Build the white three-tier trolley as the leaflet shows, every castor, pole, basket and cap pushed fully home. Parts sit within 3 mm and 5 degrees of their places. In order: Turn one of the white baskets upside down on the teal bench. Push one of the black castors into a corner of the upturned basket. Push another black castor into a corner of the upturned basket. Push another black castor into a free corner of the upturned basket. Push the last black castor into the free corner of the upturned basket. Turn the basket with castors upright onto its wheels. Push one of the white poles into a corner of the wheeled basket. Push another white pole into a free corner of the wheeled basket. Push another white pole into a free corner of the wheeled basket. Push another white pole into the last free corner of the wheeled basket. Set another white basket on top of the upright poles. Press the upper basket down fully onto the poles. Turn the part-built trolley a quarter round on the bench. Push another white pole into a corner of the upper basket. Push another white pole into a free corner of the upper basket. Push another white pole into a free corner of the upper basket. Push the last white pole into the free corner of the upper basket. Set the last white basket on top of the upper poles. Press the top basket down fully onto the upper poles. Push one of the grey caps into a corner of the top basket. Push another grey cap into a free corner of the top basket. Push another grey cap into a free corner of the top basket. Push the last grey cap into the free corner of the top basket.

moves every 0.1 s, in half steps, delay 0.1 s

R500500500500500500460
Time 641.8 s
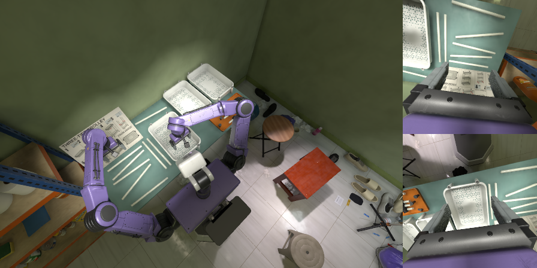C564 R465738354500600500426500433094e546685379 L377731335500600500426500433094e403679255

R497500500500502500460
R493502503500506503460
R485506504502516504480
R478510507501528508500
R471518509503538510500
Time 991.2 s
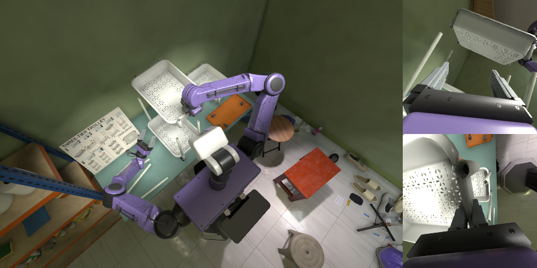C564 R478695376483596523565529430016e569649384 L413742374536445575575470442094e397709277

R475526463 L482510515
R484524474 L491506513500490493500
hold
R496508492
hold
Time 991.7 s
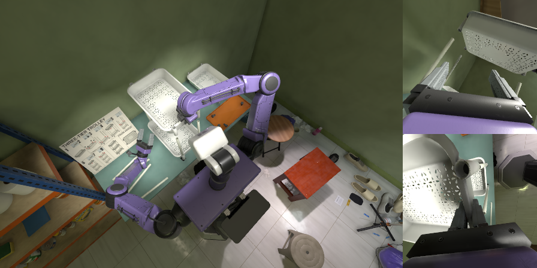C564 R473699368482596520565527429016e563647383 L409744377524443578579464450094e398713278

hold
hold
R500498500
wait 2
R500506500
R499516502
R496528502503500500500
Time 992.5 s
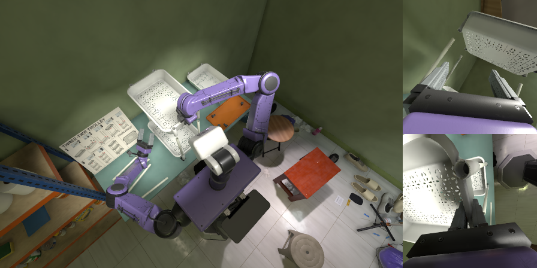C564 R473700368482596520565527429016e563647383 L409744377524443579579464450094e398713278

R495536504
R494538501
R497538500e489514512
R500532500
R500524500
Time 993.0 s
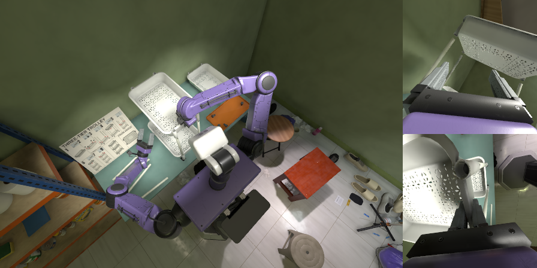C564 R472706369482596520566527430016e561648384 L409744377524443579579464450094e398713278

R500514500
hold
hold
hold
hold
hold
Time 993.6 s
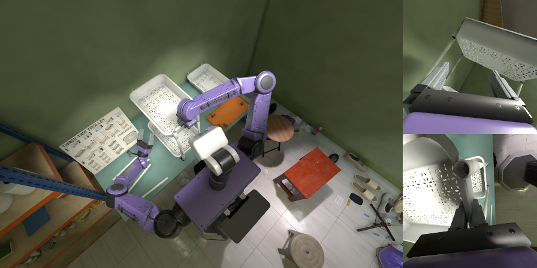C564 R472710369482596520566527429016e560649386 L409744377524443579579464450094e398713278

hold
R502500501
R503500500
R504502501
R503502500
R502504501
R500506500
R500508500
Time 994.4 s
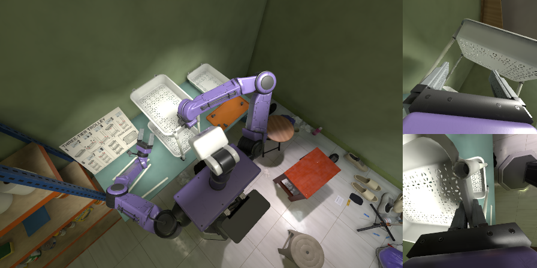C564 R473710369482596520566527429016e561650386 L409744377524443579579464450094e398713278

R500508500
R500506500
R500504500
hold
R500502500
R500502500
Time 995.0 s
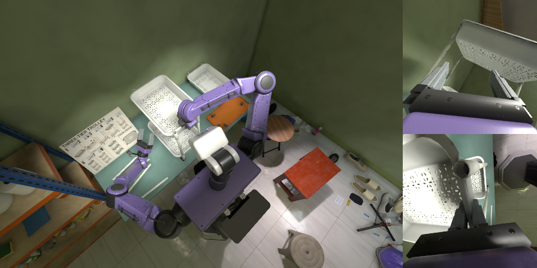C564 R473712369482596520566527429016e561650386 L409744377524443579579464450094e398713278

hold
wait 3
R500498500
R500498500498500499522
hold
hold
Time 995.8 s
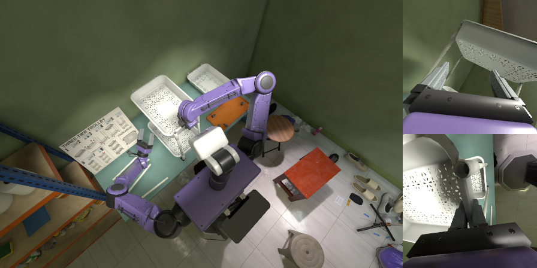C564 R473712369482596520566527429025e561650386 L409744377524443579579464450094e398713278

hold
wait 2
R501494498
R502486497
R507470493
R510452490
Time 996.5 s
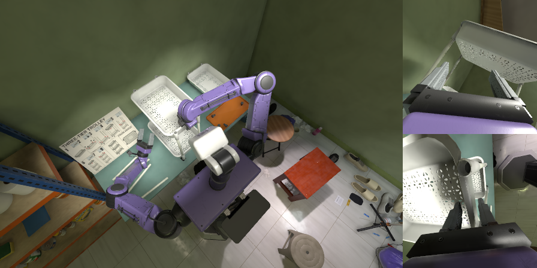C564 R473711369483597520566526429038e561650386 L409744377524443579579464450094e398713278

R513432485
R514418483
R514410483500502500500e517476473 L500496500
R512410486497506500500e513478475 L500490500500500500460
R506422495491516499500e507482480 L500476497499500502460
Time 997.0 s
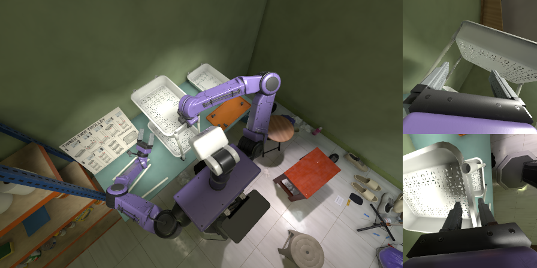C564 R475699366482596520566526429038e564646382 L409744377524443579579464450094e398713278

R501436506484524498500e496492492 L501464496496500502460
R494454515478534499500e488500504 L502454494494500505460
R488466524474538499500e483504507 L503448492493502507460
R485478528472542498500e481502506 L502446490491506509486
R483484532471544496462 L505446489493510510500
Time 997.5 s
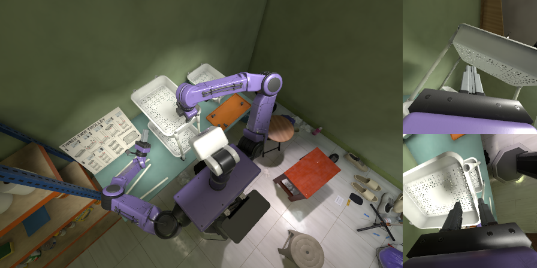C564 R475688366485598514556520420038e564645381 L410739376525445580579464451000e395706275

R481488531472546495500e486496500 L505446486492512511500e491432481
R480490532472546495500e477496501 L508446486494516513500e494434484
R480490532472546495500 L509446484494518513500e496438485
R480492532472544495500 L512448484495518514500e499440484
R480494532472544495500 L513448485495520514500
